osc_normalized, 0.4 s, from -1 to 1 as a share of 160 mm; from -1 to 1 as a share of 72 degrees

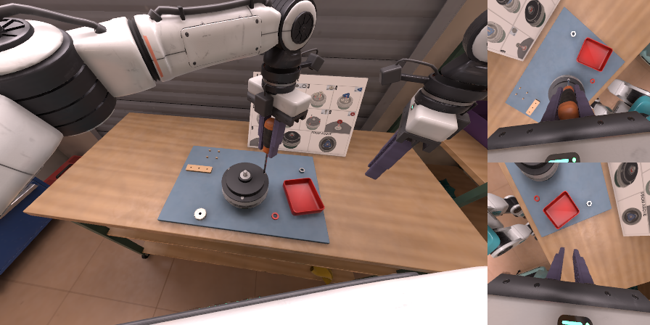R 342 -353 209, 0 0 -100, 69 -72 0, 22. L 450 -120 205, 1 0 -100, -87 -50 -1, 29. Base. Head -8 49. Camera 147 -11 510, 65 -9 -75, -14 -99 0

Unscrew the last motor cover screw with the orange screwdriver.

[0.000, 0.000, 0.000, 0.000, 0.000, 0.000, 0.66, -0.002, -0.007, 0.000, -0.008, 0.001, 0.694, 1.00, 0.000, 0.000, 0.000, 0.000, 0.000]
